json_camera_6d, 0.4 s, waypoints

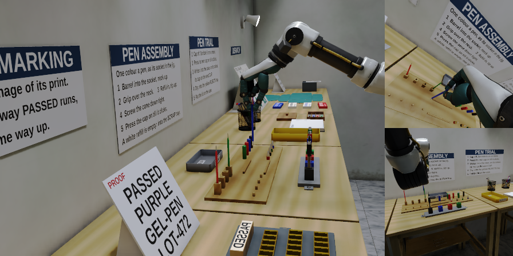R 168 -63 1126, -4 97 23, -94 -12 32, 0, tips 15 38 124, 16 55 126, 6 44 72, -10 41 63, -21 39 57. Base. Camera 394, -5 -98 -20
{"arm": {"position": [0.168, -0.063, 1.126], "rotation": [-0.339, 0.202, -0.919, -0.940, -0.115, 0.321], "gripper": 0.000, "thumb": [0.015, 0.038, 0.124], "index": [0.016, 0.055, 0.126], "middle": [0.006, 0.044, 0.072], "ring": [-0.010, 0.041, 0.063], "little": [-0.021, 0.039, 0.057]}, "base": [0.000, 0.000, 0.000]}

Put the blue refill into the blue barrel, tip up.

{"arm": {"position": [0.275, -0.106, 1.135], "rotation": [-0.599, 0.187, -0.779, -0.800, -0.171, 0.575], "gripper": 0.000, "thumb": [0.015, 0.040, 0.124], "index": [0.016, 0.053, 0.125], "middle": [0.006, 0.044, 0.072], "ring": [-0.010, 0.041, 0.064], "little": [-0.021, 0.039, 0.057]}, "base": [0.000, 0.000, 0.000]}
